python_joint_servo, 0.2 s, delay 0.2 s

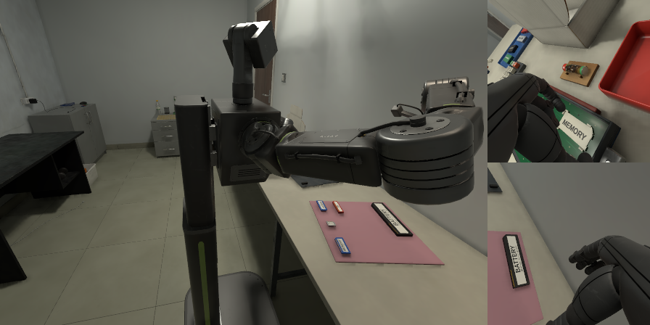R joints 134 69 -116 113 99 -63 18, 491 -264 341, 0 0 -100, 90 44 0, 81, tips 13 -10 103, 18 89 104, 3 90 105, -11 90 102, -24 88 86. L joints 85 81 -108 100 44 -69 99, 462 528 75, 0 1 -100, -45 -90 -1, 34, tips 13 -5 98, 13 -67 92, 5 -37 62, -8 -34 55, -18 -33 50. Torso joints 722. Base. Camera -105 -691 572, 21 89 -41, 97 -22 1
right.servo_j([2.341, 1.210, -2.030, 1.974, 1.724, -1.097, 0.308])
right.gripper.move(0.081)
right.move_thumb(0.013, -0.010, 0.103)
right.move_index(0.018, 0.089, 0.104)
right.move_middle(0.003, 0.090, 0.105)
right.move_ring(-0.011, 0.090, 0.102)
right.move_little(-0.024, 0.088, 0.086)
left.servo_j([1.483, 1.414, -1.886, 1.742, 0.777, -1.198, 1.729])
left.gripper.move(0.034)
left.move_thumb(0.013, -0.005, 0.098)
left.move_index(0.013, -0.067, 0.092)
left.move_middle(0.005, -0.037, 0.062)
left.move_ring(-0.008, -0.034, 0.055)
left.move_little(-0.018, -0.033, 0.050)
torso.move(0.722)
base.move(0.000, 0.000, 0.000)

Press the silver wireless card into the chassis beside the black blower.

right.servo_j([2.340, 1.212, -2.031, 1.976, 1.723, -1.095, 0.309])
left.servo_j([1.497, 1.270, -1.918, 1.978, 0.688, -1.225, 1.738])
left.gripper.move(0.015)
left.move_thumb(0.013, -0.017, 0.092)
left.move_index(0.014, -0.059, 0.089)
left.move_middle(0.005, -0.037, 0.061)
left.move_little(-0.018, -0.033, 0.049)
